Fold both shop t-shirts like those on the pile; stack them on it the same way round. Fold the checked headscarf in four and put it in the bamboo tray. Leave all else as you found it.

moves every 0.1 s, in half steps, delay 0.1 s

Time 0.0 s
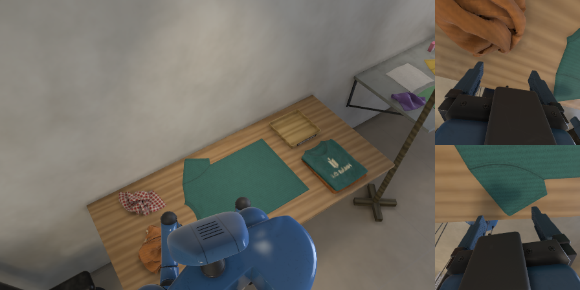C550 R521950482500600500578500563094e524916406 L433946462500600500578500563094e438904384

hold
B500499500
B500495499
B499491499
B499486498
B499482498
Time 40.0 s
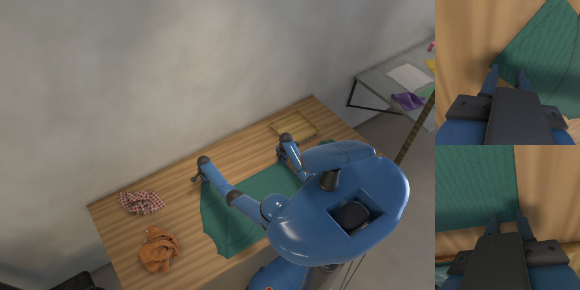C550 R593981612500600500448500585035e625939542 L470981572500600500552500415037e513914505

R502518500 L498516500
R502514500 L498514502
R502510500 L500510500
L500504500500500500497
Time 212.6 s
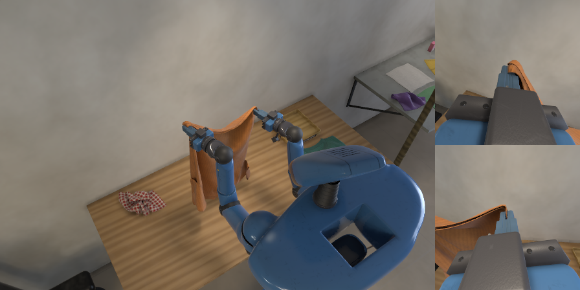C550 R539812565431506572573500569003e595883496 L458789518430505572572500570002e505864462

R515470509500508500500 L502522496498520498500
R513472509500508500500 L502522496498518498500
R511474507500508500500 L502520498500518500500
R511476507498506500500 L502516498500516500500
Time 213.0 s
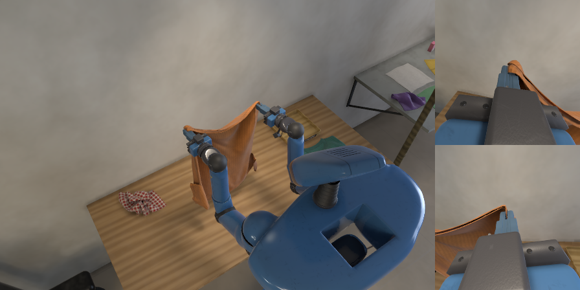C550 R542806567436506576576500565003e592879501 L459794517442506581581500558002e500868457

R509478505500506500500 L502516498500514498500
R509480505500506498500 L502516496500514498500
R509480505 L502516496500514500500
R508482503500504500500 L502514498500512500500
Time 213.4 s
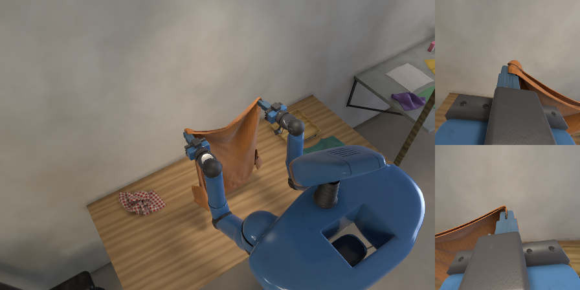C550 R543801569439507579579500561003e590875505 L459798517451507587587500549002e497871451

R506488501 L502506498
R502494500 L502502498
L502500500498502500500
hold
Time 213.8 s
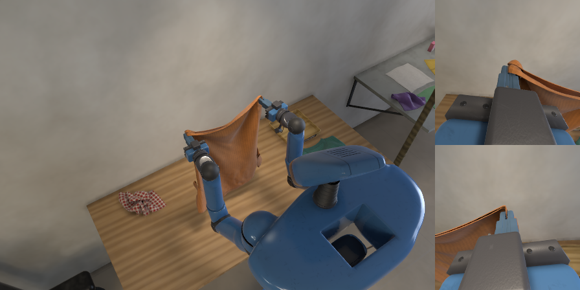C550 R544799569440507580580500560003e589873507 L459799516454507589589500546002e496873449

hold
hold
hold
hold
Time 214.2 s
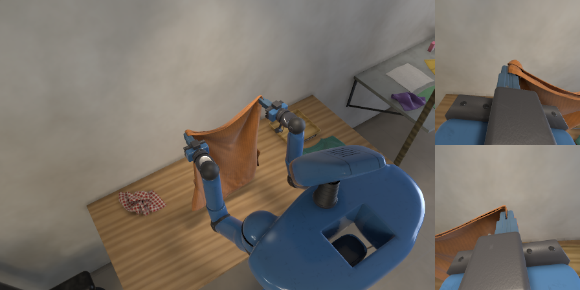C550 R544799569440507580580500560003e589873507 L459799517455508589589500545002e496873449

hold
hold
hold
hold
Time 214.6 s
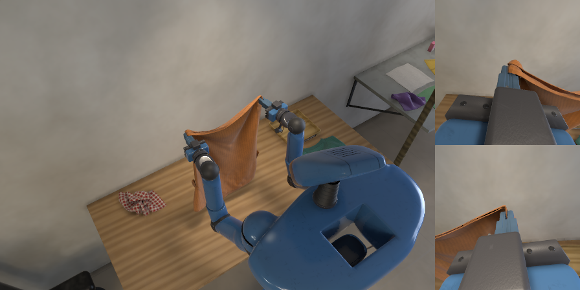C550 R544799569440507580580500560003e589873507 L459799516455508589589500545002e496873449

hold
hold
hold
hold
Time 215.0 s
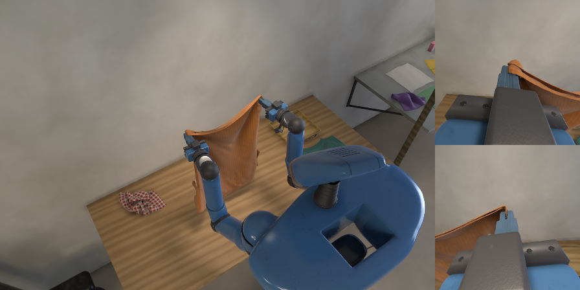C550 R544799569440507580580500560003e589873507 L459799516455508589589500545002e496873449

hold
hold
hold
hold
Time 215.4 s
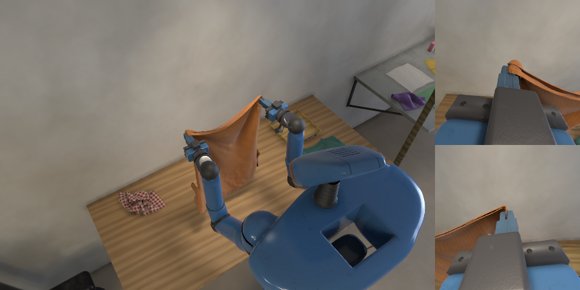C550 R544799569440507580580500560003e589873507 L459799516455508589589500545002e496873449

hold
hold
hold
hold
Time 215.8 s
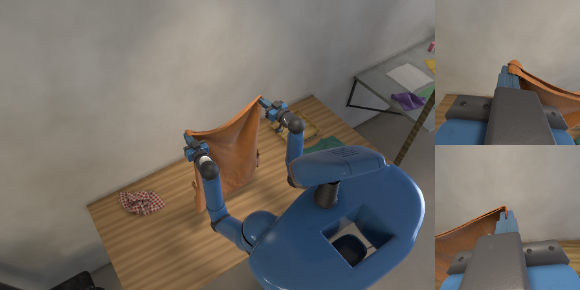C550 R544799569440507580580500560003e589873507 L459799516455508589589500545002e496873449

hold
hold
hold
hold
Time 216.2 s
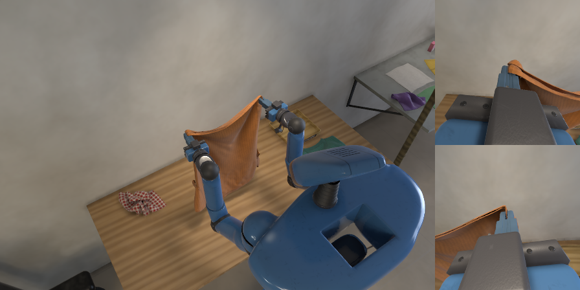C550 R544799569440507580580500560003e589873507 L459799516455508589589500545002e496873449

hold
hold
hold
hold
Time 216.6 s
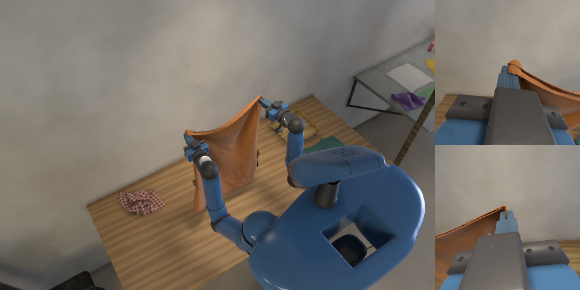C550 R544799569440507580580500560003e589873507 L459799516455508589589500545002e496873449

hold
hold
hold
hold
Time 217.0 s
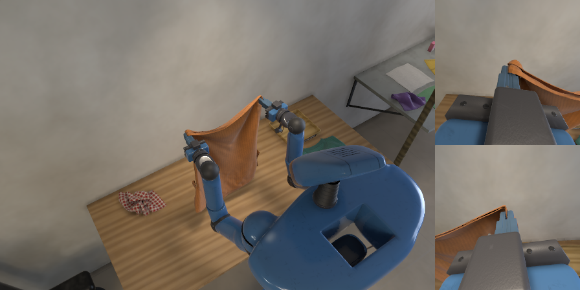C550 R544799569440507580580500560003e589873507 L459799516455508589589500545002e496873449

hold
hold
hold
hold
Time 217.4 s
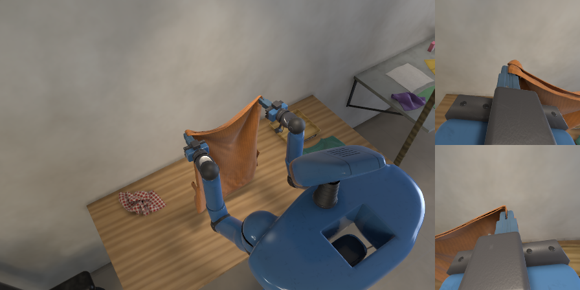C550 R544799569440507580580500560003e589873507 L459799516455508589589500545002e496873449

hold
hold
hold
hold
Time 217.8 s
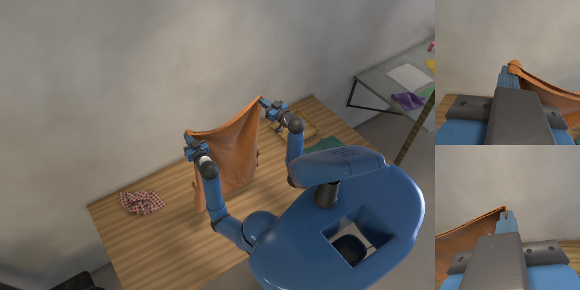C550 R544799569440507580580500560003e589873507 L459799516455508589589500545002e496873449

hold
hold
hold
hold
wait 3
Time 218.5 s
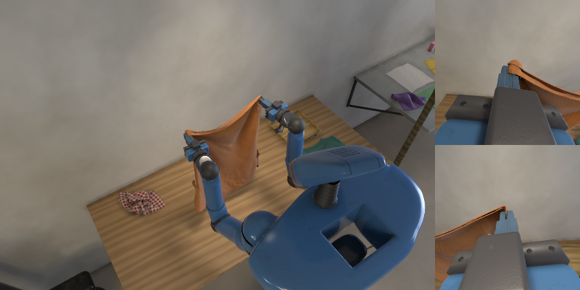C550 R544799569440507580580500560003e589873507 L459799516455508589589500545002e496873449

hold
hold
hold
hold
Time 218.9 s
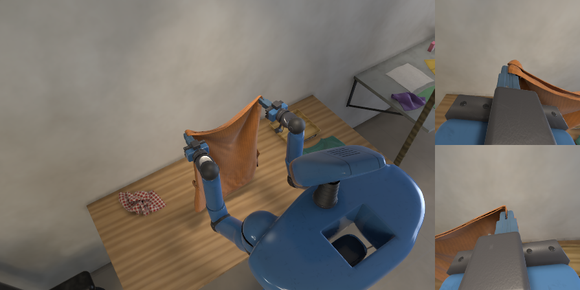C550 R544799569440507580580500560003e589873507 L459799516455508589589500545002e496873449

hold
hold
hold
hold
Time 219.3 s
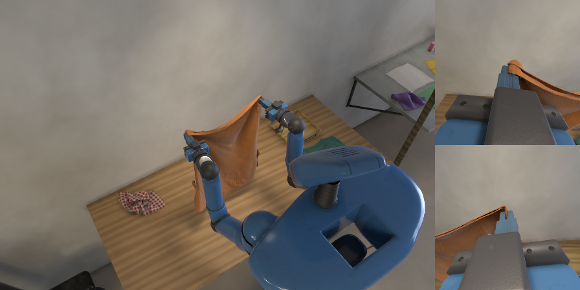C550 R544799569440507580580500560003e589873507 L459799516455508589589500545002e496873449

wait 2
B499501499
B498505496
B497511491
B495518487
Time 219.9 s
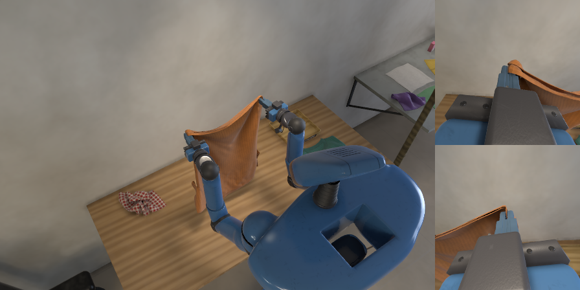C550 R545800569440507580580500560003e589873506 L460799517455508589589500545002e495873449

B493524484
B492529480
B491533476
B489538473
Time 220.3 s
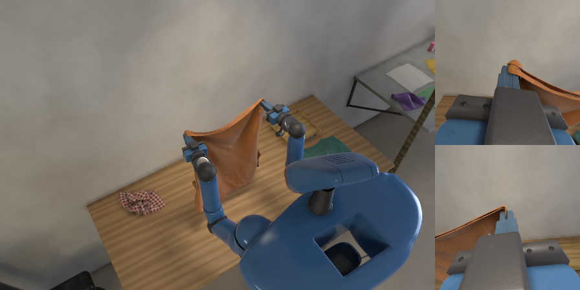C550 R546799563444507583583500556003e587873498 L458799515460508591592500540002e491873446

B488542470
B488545467
B488547466
B487550465
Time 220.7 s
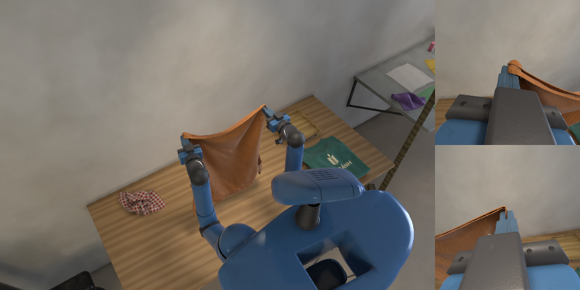C550 R548799553452507587588500548003e582873484 L456799513468508595595500532002e482873441

B486552463
B486553462
B486553462
B486552462
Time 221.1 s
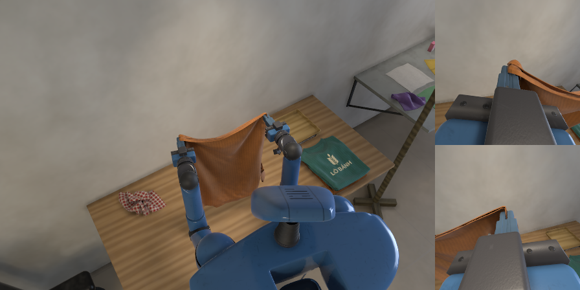C550 R547799539462507592592500538003e575873468 L452799510479508598598500521002e470873436

B486551463
B487550465
B488547467
B488544469
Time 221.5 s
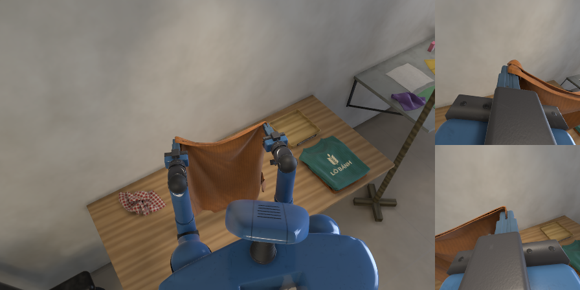C550 R546799526473507596596500527003e565873452 L448799508490507599600500510002e457873432

B489540471
B490536474
B491531477
B492526481
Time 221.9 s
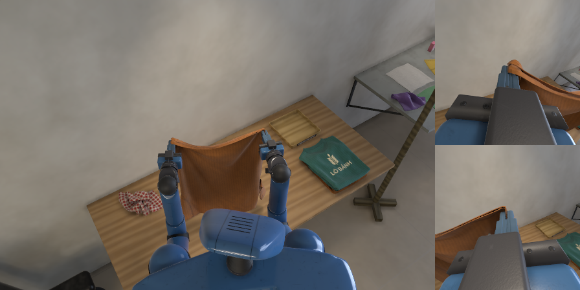C550 R544799516482507598598500519003e556873440 L444799507499507600600500501002e447873430

B494520485
B496515489
B497509493
hold
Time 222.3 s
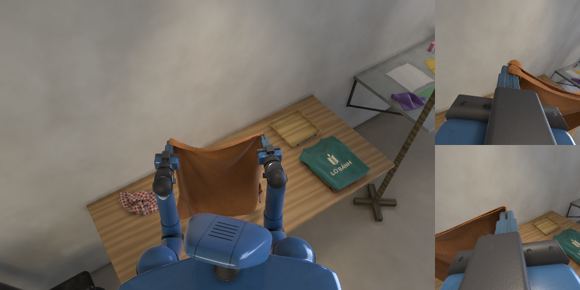C550 R543799510486507599599500514003e552873435 L443799506504507600600500496002e442873430

hold
hold
hold
hold
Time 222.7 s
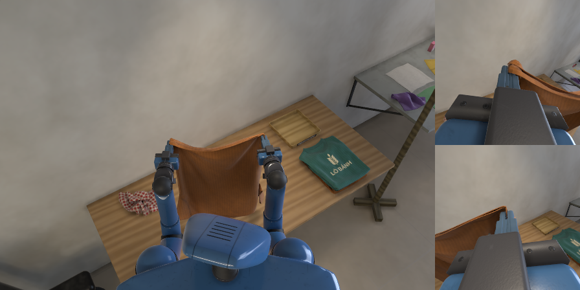C550 R543799510487507599599500513003e551873434 L443799506505508600600500495002e442873429

hold
hold
hold
hold
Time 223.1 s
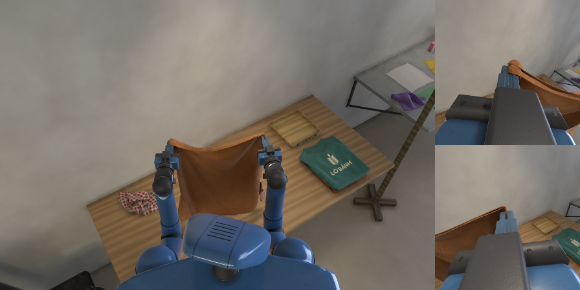C550 R543799510487507599599500513003e551873434 L443799506505508600600500495002e442873429

hold
hold
hold
hold
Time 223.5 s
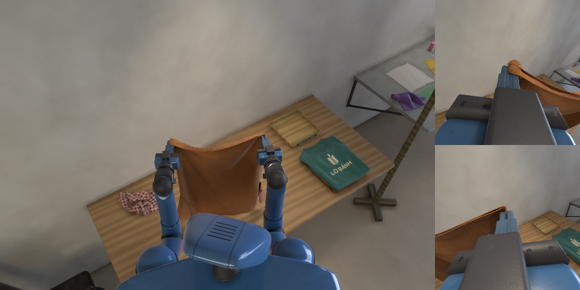C550 R543799510487507599599500513003e551873434 L443799506505508600600500495002e442873429

hold
hold
hold
hold
